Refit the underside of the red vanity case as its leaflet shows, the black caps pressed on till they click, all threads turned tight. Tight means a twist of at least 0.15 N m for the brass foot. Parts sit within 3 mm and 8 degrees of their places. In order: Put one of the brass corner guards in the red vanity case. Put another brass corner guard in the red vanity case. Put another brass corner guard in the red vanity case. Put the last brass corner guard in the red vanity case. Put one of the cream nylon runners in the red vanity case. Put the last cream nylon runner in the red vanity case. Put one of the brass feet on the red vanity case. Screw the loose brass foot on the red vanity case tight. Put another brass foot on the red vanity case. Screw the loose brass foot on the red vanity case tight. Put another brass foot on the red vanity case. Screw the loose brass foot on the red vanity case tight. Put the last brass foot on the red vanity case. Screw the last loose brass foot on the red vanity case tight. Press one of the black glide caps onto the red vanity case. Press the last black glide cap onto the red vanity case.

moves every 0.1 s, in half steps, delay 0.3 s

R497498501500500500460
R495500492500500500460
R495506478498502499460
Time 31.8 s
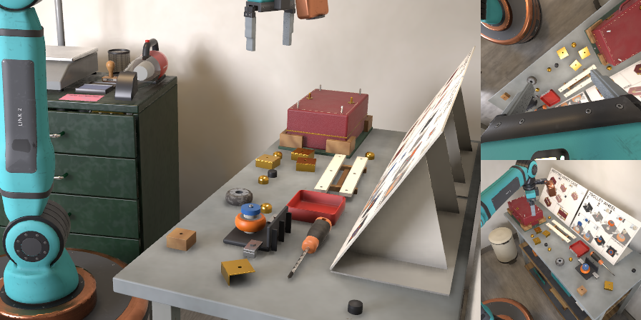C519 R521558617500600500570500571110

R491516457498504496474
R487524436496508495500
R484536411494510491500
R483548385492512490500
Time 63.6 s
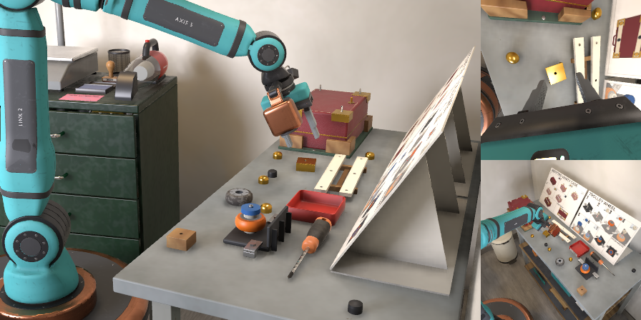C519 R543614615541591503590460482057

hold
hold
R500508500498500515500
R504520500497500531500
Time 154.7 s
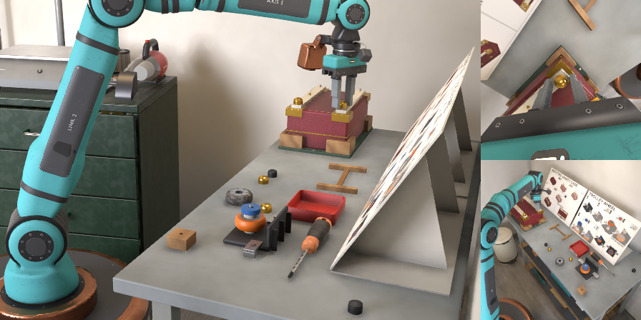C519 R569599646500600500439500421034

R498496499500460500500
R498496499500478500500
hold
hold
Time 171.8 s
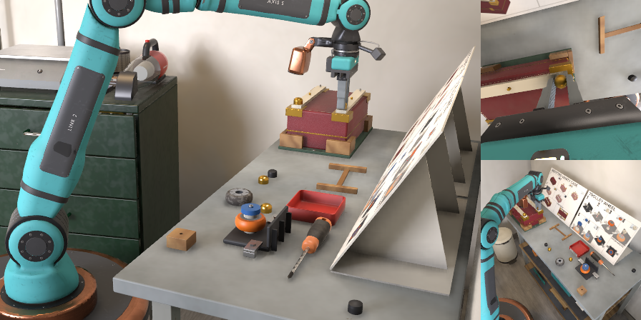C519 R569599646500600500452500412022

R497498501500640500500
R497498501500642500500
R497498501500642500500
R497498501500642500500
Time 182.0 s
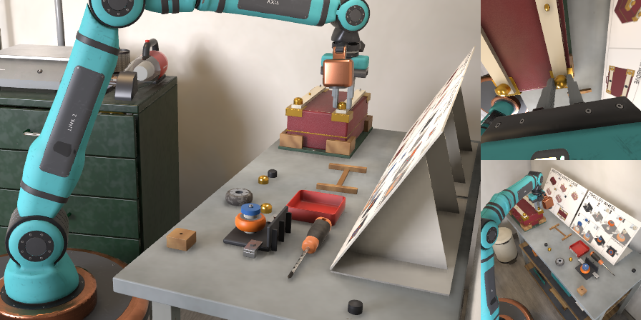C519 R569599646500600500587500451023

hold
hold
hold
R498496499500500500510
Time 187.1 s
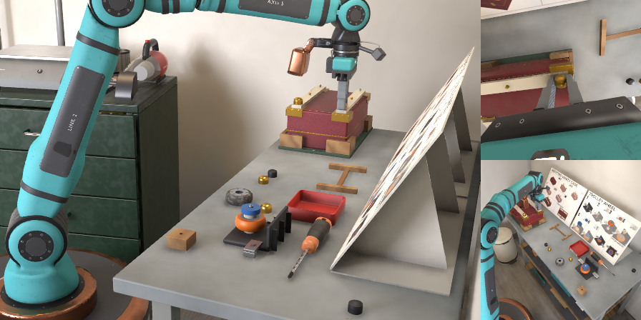C519 R569599646500600500468500405023

R498498499500630500500
R498498499500636500500
R498498499500636500500
R497496501500636500500
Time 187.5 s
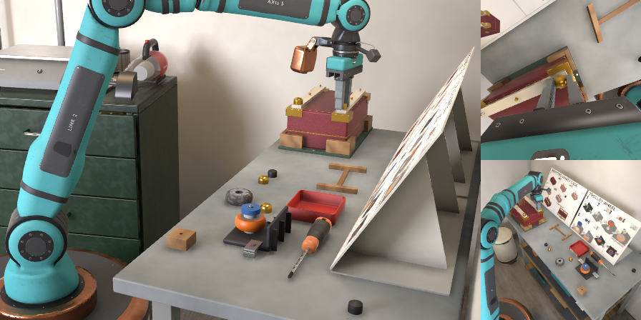C519 R569599646500600500424500435023

R497496501500636500500
R497496501498638499500
R497496501498638499500
R498496499500638500500
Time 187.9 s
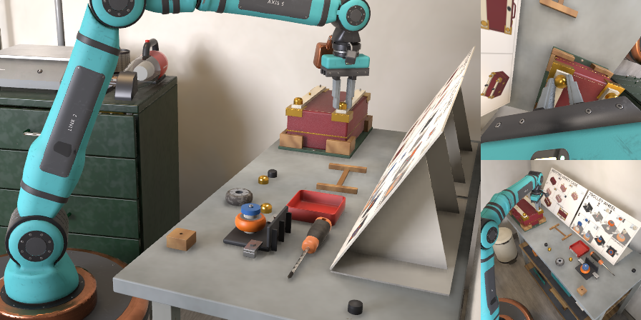C519 R569600646500600500400500497023

R498496499500638500500
R498496499500638500500
R498496499500638500500
R497496501498636499500
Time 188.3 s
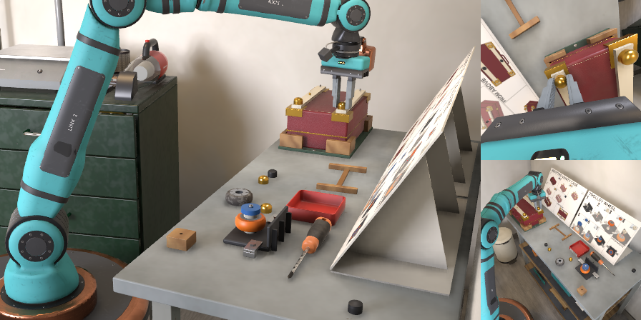C519 R569600646500600500433500574023

R497496501498636499500
R497496501498636499500
R497496501498638499500
R498496499498638499500
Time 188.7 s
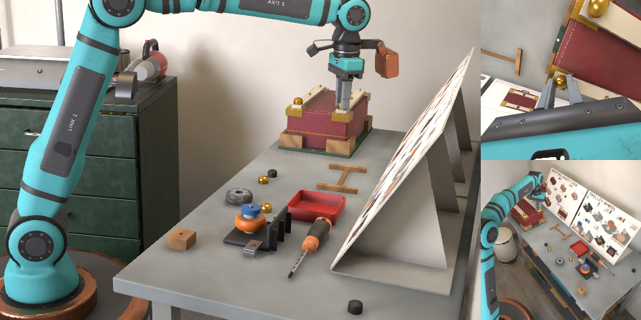C519 R569600646500600500493500600023

R497496498498638499500
R497496498500626500500
R498496499500606500500
R497496501500588500500
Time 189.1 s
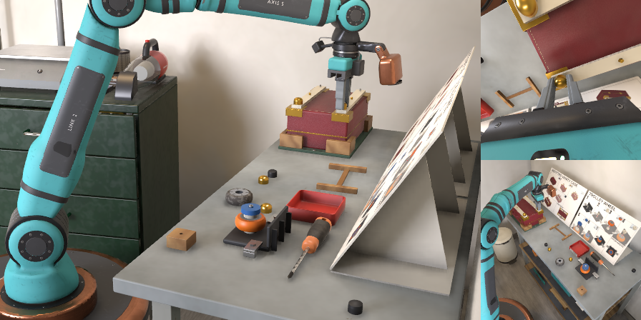C519 R569600646500600500565500576023

R497496501500578500500
R497496501499574502500
R497496501500572500500
R497496501500572500500
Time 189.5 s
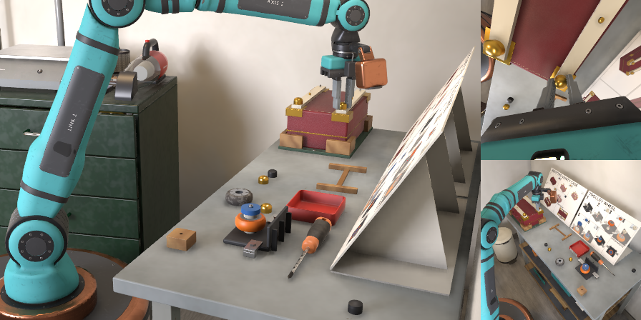C519 R569600646500600500596499527023

R498496499500572500500
R497496498500560500500
R497496498500540500500
hold
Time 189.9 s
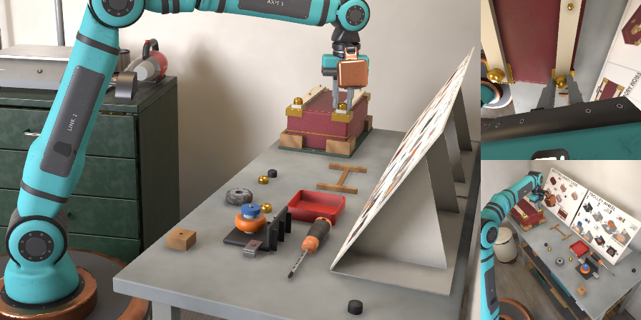C519 R569600646500600500599500487022

R497496501
hold
hold
R497496501500502500516
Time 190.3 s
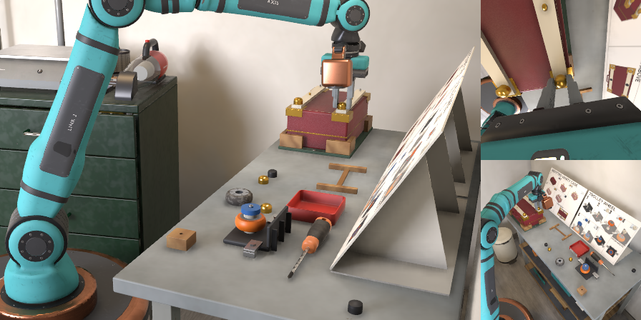C519 R569600646500600500594500466022

hold
hold
R497498501500500500500
hold
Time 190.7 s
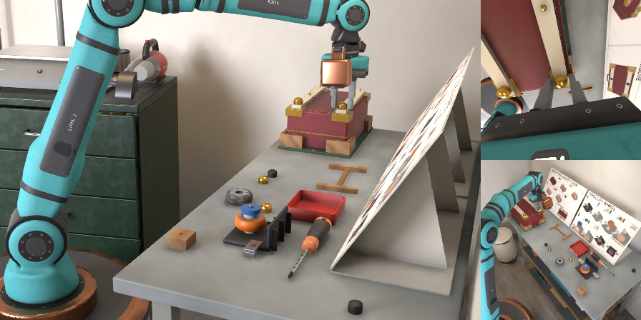C519 R569599646500600500594500465038

hold
R497468498501492498500
R492440493502480497500
R474424473503452490500
R451432449502424485500
R427470423501400479500
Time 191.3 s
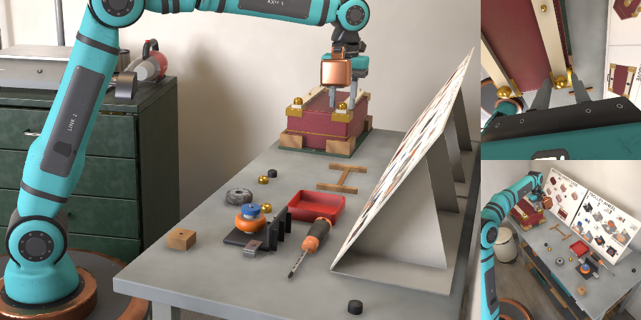C519 R569598646500600500594500467038

R411508408500386477500
R402538399497382475500
R401550398493382473500
R401552398490386470500
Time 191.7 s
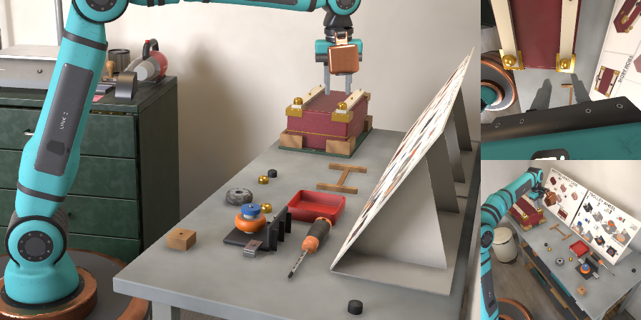C519 R560590636509600504598491516038

R402552399486388468500
R404550400484392469500
R406548404480394467500
R410546406478398468500
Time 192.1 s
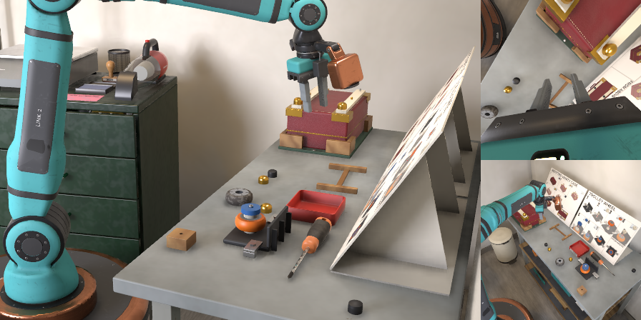C519 R546597621518598509572480567038

R411546408478400468500
R414544410475406468500
R421540417475414471500
R430534430476426474500
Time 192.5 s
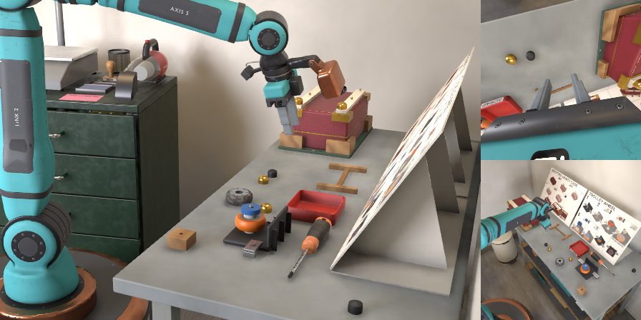C519 R530606604530594514511482598038

R448526447482444480500
R465518465488462486500
R479508480
R491504492495490497500
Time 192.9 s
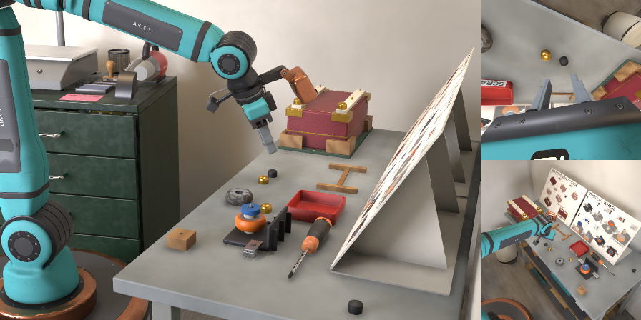C519 R520612593537591517470494595038

R495500497
hold
hold
hold
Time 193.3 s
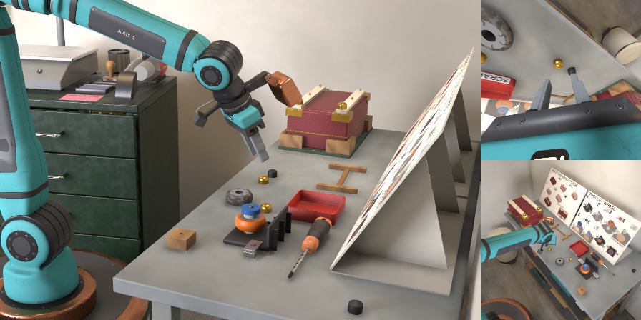C519 R517614589539590518458500591038

R505518503
R513538506
R516556508
R515560507
R509554505
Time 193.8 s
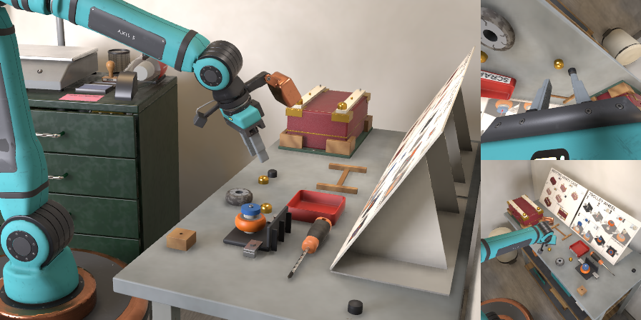C519 R517616589539590518458500591038

R502546504
R501530503
hold
hold
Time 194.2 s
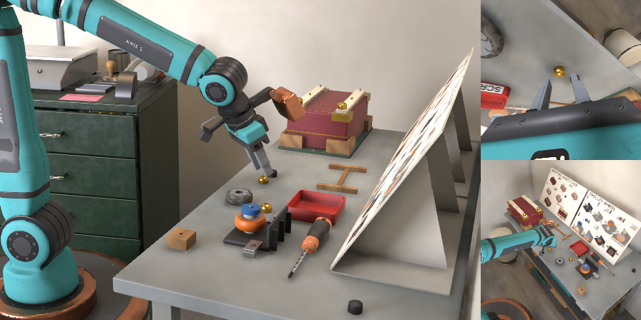C519 R520625590539590518458500591038

hold
hold
R498498499500500500462
hold
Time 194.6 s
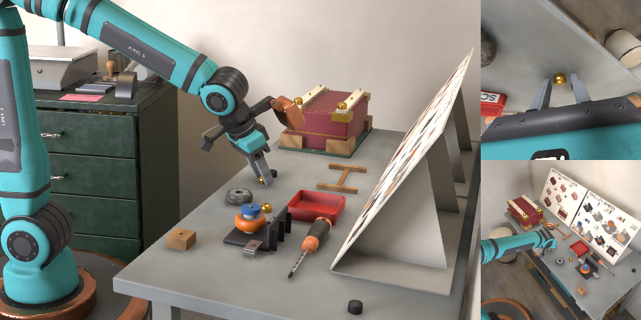C519 R520628591539590518458500591038

hold
hold
hold
R497498501
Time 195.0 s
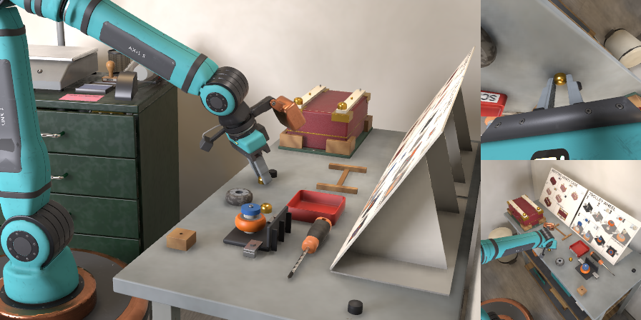C519 R520628590539590518458500591022

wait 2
R497470501
R499440506
R506406529500496500500
R515390560500490500500
R526396600500482500500
R533412630502478501500
R538426649502474501500
